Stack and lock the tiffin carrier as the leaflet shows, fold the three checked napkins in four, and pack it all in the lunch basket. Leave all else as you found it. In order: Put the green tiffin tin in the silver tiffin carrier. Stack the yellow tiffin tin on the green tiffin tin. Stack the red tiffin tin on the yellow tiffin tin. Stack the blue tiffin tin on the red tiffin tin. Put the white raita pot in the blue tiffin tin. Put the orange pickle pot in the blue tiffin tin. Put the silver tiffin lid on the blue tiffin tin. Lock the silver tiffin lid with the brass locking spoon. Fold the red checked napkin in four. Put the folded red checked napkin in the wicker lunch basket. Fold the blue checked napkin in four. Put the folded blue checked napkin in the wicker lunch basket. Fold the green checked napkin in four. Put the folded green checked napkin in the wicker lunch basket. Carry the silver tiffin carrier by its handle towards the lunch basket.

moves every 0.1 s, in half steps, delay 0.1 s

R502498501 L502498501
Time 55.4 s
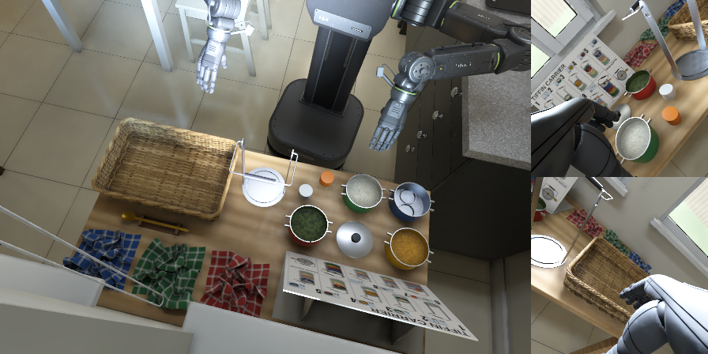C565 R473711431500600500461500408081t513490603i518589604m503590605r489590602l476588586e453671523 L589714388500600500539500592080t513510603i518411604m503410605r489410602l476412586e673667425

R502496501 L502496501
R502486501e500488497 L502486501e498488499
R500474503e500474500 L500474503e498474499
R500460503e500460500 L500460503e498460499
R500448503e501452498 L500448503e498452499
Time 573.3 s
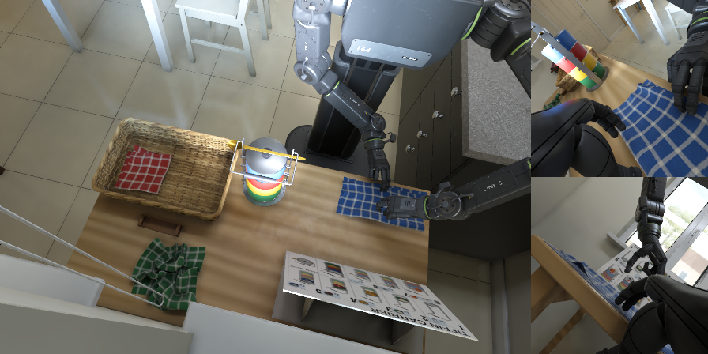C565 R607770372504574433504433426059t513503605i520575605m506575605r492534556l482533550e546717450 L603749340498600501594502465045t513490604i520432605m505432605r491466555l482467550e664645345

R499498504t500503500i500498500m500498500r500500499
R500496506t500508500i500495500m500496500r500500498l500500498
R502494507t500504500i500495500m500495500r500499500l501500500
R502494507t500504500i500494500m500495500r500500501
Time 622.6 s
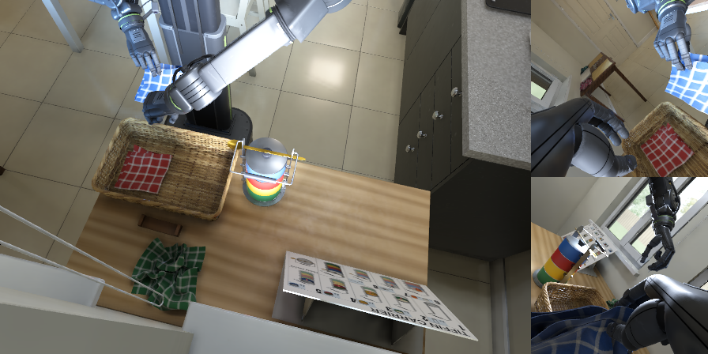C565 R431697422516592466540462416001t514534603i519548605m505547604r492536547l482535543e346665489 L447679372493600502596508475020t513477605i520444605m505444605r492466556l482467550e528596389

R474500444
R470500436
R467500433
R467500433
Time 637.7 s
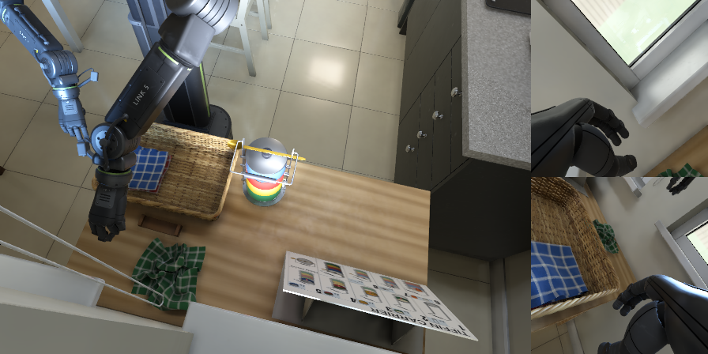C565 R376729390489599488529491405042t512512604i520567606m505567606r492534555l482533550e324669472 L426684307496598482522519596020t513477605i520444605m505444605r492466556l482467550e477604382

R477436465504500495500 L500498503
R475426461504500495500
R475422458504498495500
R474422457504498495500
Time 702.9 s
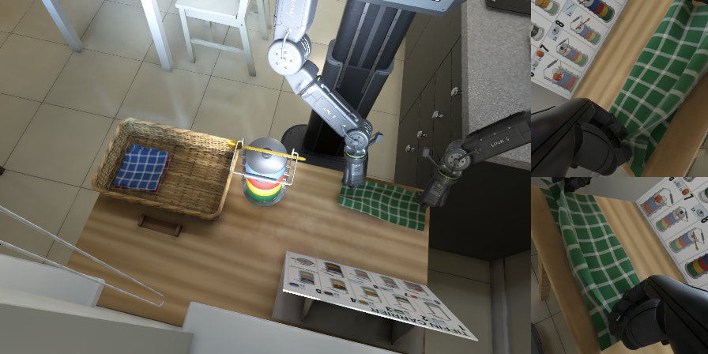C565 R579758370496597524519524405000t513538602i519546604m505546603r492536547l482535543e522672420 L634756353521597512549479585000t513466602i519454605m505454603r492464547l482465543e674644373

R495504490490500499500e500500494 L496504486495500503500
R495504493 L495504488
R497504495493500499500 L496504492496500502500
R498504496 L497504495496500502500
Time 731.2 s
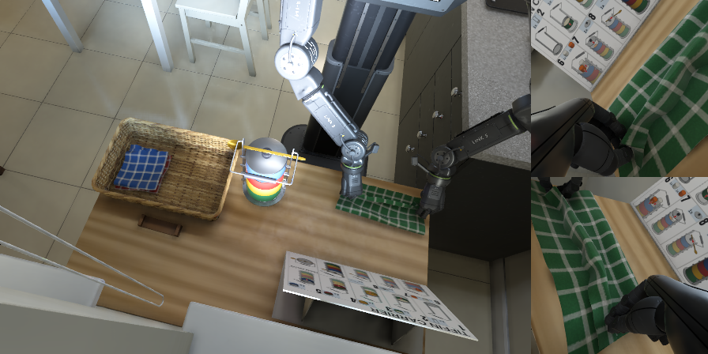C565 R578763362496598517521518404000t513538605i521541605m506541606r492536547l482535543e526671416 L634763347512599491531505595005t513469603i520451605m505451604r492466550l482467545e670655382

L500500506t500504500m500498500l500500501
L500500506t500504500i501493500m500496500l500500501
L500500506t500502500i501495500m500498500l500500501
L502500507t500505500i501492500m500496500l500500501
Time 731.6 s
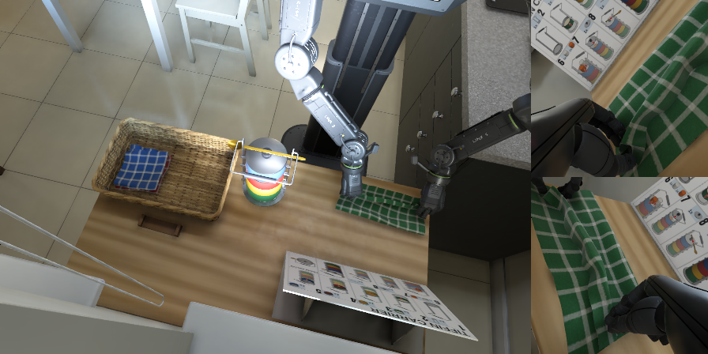C565 R578763362496598517521518404000t513538605i521541605m506541606r492536547l482535543e526671416 L634763348512599491531505595017t513475604i520446605m506446605r492466555l482467548e671655382

L501500508t500505501l500500501
Lt500508501i500494500m500496500l501500502
L499500507t500508501i500496500
L500500506t500510500i499499500m500497500
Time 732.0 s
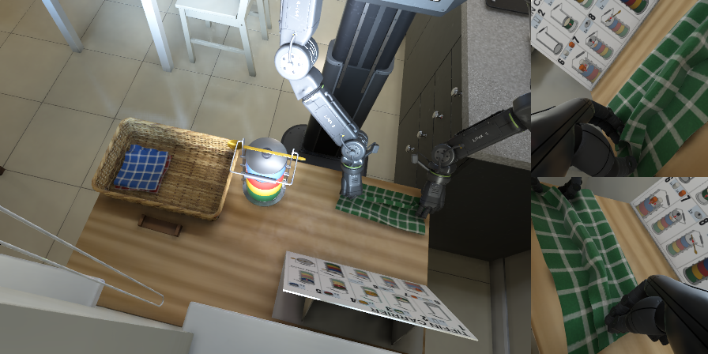C565 R578763362496598517521518404000t513538605i521541605m506541606r492536547l482535543e526671416 L634763349512599491531505595025t513478604i520438605m506441605r492466555l482467549e671655383

L502500507t500509500
L502500507t501509500m500497500
L501500508t501508500i500498500m500496500
L501500508t501507500
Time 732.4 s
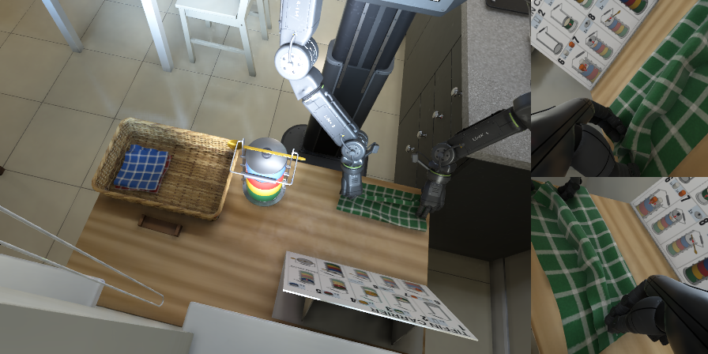C565 R578763362496598517521518404000t513538605i521541605m506541606r492536547l482535543e526671416 L635763350512599491531505595036t512486604i520437605m506438605r492466555l482467550e671655383

hold
L500500506t501503500
Lt501500500m500501500
Lt501493500i500503500m499503499r500500499l500500499
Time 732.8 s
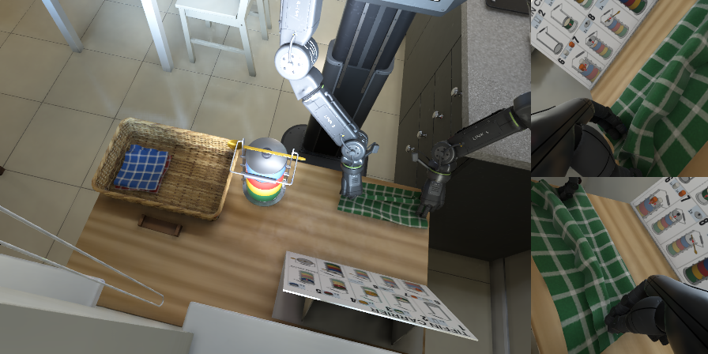C565 R578763362496598517521518404000t513538605i521541605m506541606r492536547l482535543e526671416 L635763351512599491531505595043t512491604i520435605m506435605r492466555l482467550e672655383

Lt501487499i500505499m499505498r500500497l500500498
Lt501487499i500505499m500505499
Ll500500498
Lt499506501i500495501m500495501r500500502l500500502
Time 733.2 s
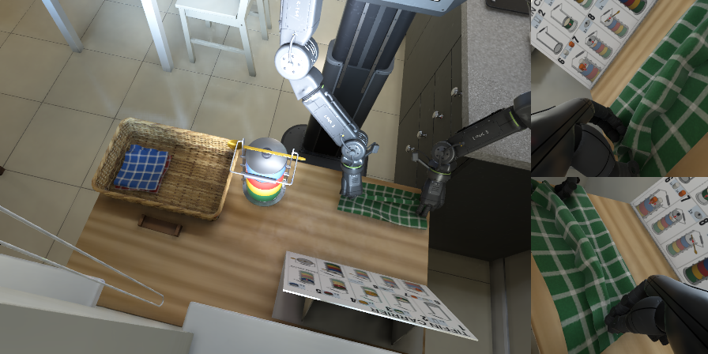C565 R578763362496598517521518404000t513538605i521541605m506541606r492536547l482535543e526671416 L635763351512599491531505595029t513481604i520439604m505440604r492466553l482467548e672655384

Lt499510501i500495501r500500502l500500501
Lt499511501l500500501
Lt500508501r500500501l500500501
Lt500506501
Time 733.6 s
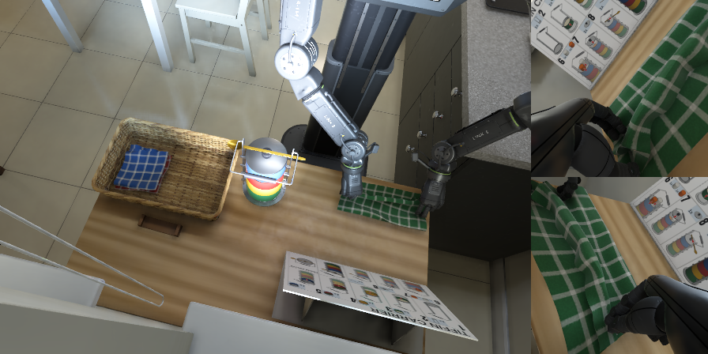C565 R578763362496598517521518404000t513538605i521541605m506541606r492536547l482535543e526671416 L635763351512599491531505595038t512486604i520436605m505435605r492466554l482467549e672655383

hold
Lt501503500
Lt501502500
Lt501501500
hold
Lt501500500
hold
Lt502499500
hold
Lt502499500
Lt502499500
Lt502498500
hold
hold
Lt502497500
hold
hold
Lt502497500
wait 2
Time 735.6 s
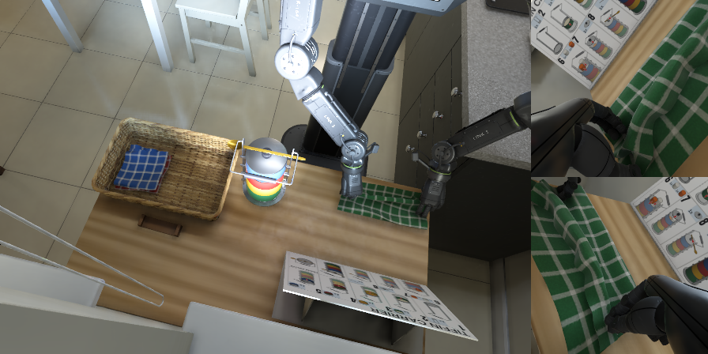C565 R578763362496598517521518404000t513538605i521541605m506541606r492536547l482535543e526671416 L635763351512599491531504595039t513487605i520435605m505435605r492466555l482467550e672655383

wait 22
Lt501497499
hold
hold
Lt501499500
Lt500500501
Lt500501501
hold
Lt500502500
hold
Lt500502500
Lt500503500
hold
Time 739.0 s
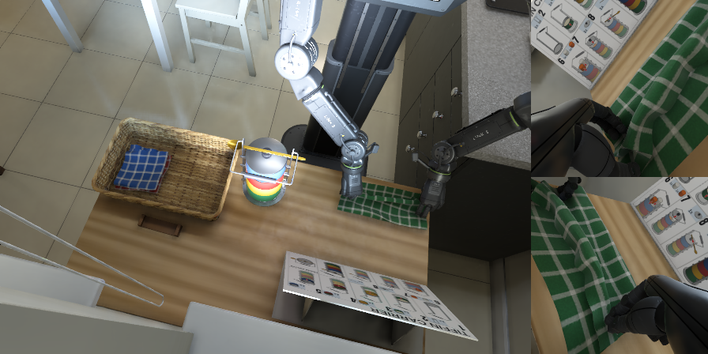C565 R578763362496598517521518404000t513538605i521541605m506541606r492536547l482535543e526671416 L635763351512599491531505595038t513485604i520435605m505435605r492466555l482467550e672655383

Lt500503501
hold
hold
hold
Lt500503500
hold
hold
Lt500503500
hold
hold
hold
hold
hold
hold
Lt501502500
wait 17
Lt501501501
hold
hold
hold
hold
hold
hold
Lt501502499
hold
hold
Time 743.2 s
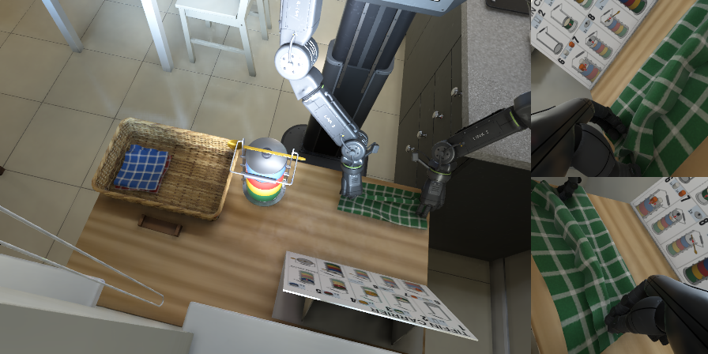C565 R578763362496598517521518404000t513538605i521541605m506541606r492536547l482535543e526671416 L635763351512599491531505595039t513487604i520435605m505435605r492466555l482467550e672655383

hold
hold
hold
Lt501501501
hold
hold
hold
hold
hold
hold
hold
hold
Lt501501500
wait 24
R499492502 L500492500
R499484502 L500484500
R499478502 L498476499t500500499
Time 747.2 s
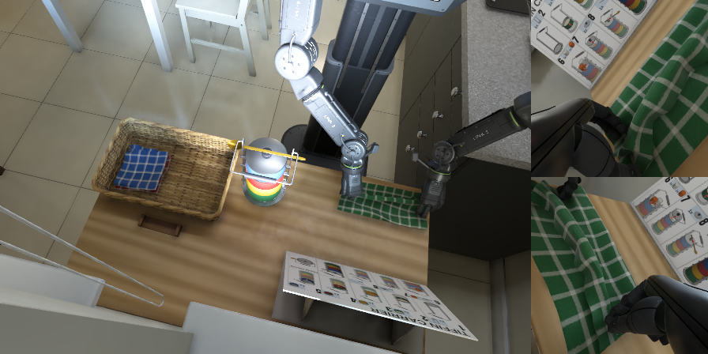C565 R578762362496598517521518404000t513538605i521541605m506541606r492536547l482535543e525671416 L635763351512599491531505595039t513487605i520435605m505435605r492466555l482467550e673654383

R499476502t501513495 L497472497500500500500t499499500e513482488
R497476497497504500500t500508497i498496498m499496497r500500501l500500501 L497472495502500501500
R496478492494508498500t500504498i499498499m499498498r500497503l501498503 L496472489503502503500
R495478488491510498500t500494499i500505500m500506499r500498507l501498506 L496474486505502504500
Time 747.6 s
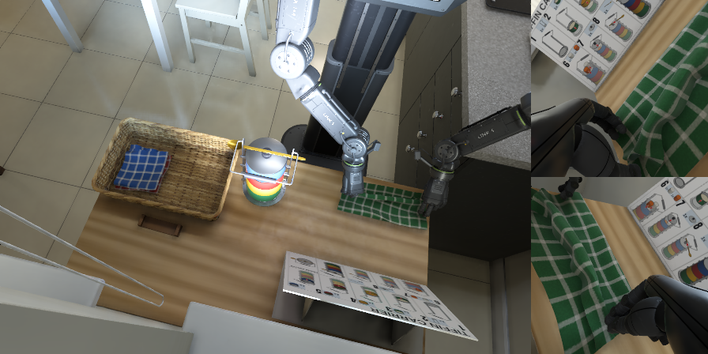C565 R578759362496598517520517404000t513538605i521541605m505541606r492536547l482535543e523671416 L635759350512599491531505595039t513487604i520435605m505435605r492466555l482467550e675652382

R495480488491510498500t500499499i500501500m500501499 L496474483506504505500
R495488488491508498500t500494500i500505500m500505500r500500504 L494482485
R496494486493506499500t500497500i499503500m500503500 L494490482505502504500
R497500479493504499500t500492500i500508500m500508500r500500501l500500501 L492498478505502504500t500499500m500501500
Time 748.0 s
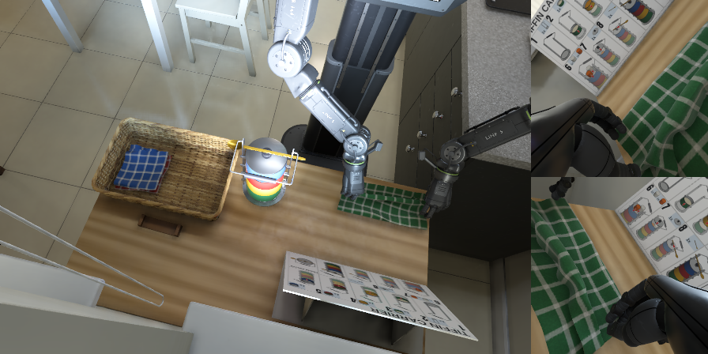C565 R577755360498599513515513402000t513534604i521544605m505545605r492534554l483533549e522672418 L634755347509599494532502595038t513486605i520435605m505435605r492466555l482467550e677648380

R496500473493504499500t500497500i499503500m500502500r500500501 L492500472506504505500i500501500m500502500
R495502469491506498500t500493500i500506500m500506500 L492502467505504507500t500495499i500502500
R496500468490506499500t500497500i500502500m500502500 L491502464505504507500t500499500
R495502469490506499500t500492500i500508500m500508500 L490502465505504507500t500496500i500502500m500501500
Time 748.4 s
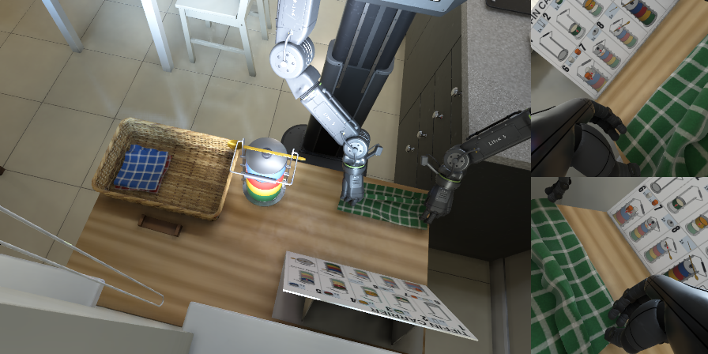C565 R577756355499600508512508401010t513528604i520550605m505550605r492534555l482533550e524672416 L633755342506600497534500594036t513485604i520436605m505436605r492466555l482467550e676648378

R496502471490506499500t500498500i500502500m500502500 L492500467505504507500t500501500i501500500m500499500
R498500475t500493500i500507500m500507500 L492500472505504507500i501500500m500501500
R498500480494504500500 L494498479i500499500
L495498488i499500500
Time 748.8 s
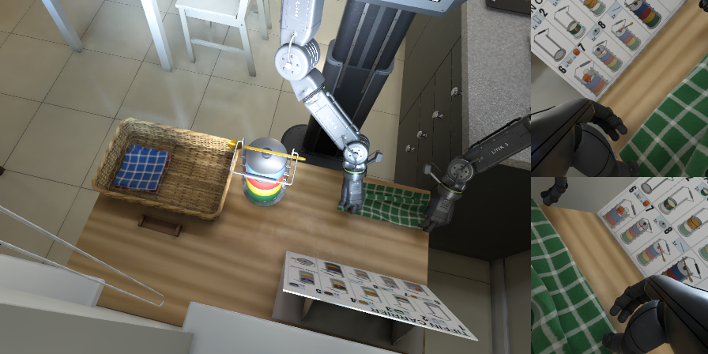C565 R576756349500600503509503400021t513522604i520556605m505556605r492534555l482533550e527671415 L631756337502600501536499593034t513483604i520437605m505437605r492466555l482467550e674648376

R498498496
R497498500498500499500 L497498500500500500500
hold
hold
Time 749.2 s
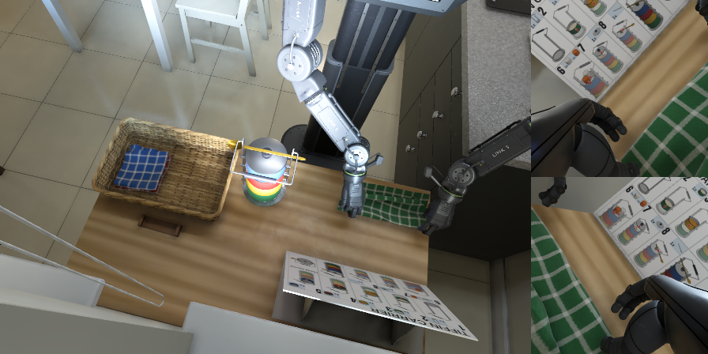C565 R576756347500600502507502400030t513518604i520560605m505561605r492534555l482533550e528671414 L631756335501600501537498593034t513484604i519437605m505438605r492466555l482467550e673648375

R497508503503502500500 L500508500503498500500t500499500i500501500m500501500e486502491
R497516503506506500500 L498518499506496500500t500496500i500502500
R497522503507508501500e521492481 L498524496507496498500t500498500
R495522503507508501500e521492478 L497526497508496496500t500498500
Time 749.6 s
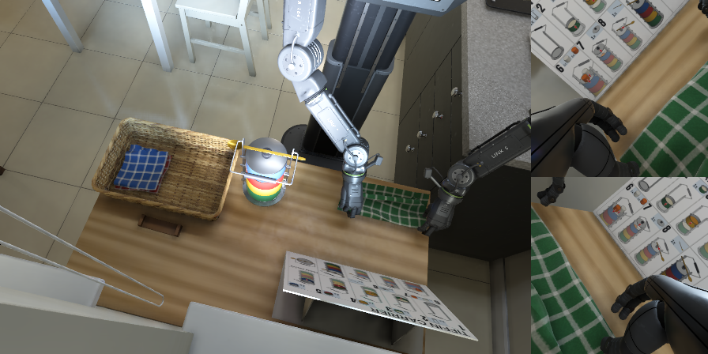C565 R576757348500600503506503400030t513518604i520560605m505561605r492534555l482533550e529670413 L631757335501600503536497593032t513483604i519438605m505438605r492466555l482467550e672648375

R496516502506506500500e514492480 L498518499505496497500t500494499i500504499m500503499r500500499l500500499
R496510502e510494485 L499510502t500499500i500501500m501500500r499500500l500501500
R499506502e506494487 L499506502t500496500i500502500m500502500r500500499l500500499
R500506503e508494488 L499506502t500503501i500499501m500500501r500500501l500500501
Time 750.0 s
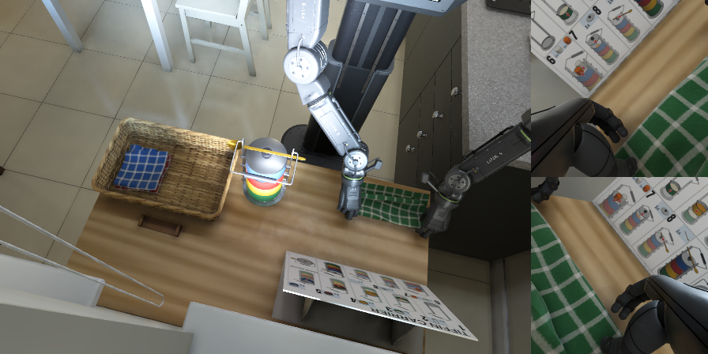C565 R575761348500600507502507400030t513518604i520560605m505561605r492534555l482533550e532669410 L631761334502600507534493594025t513479604i519441605m505440604r492466555l482467550e668650373

R500506503e508494488 L499508502
R499508502e508494488 L500508503
Re508494488 L500506503
R497504503 L499504502
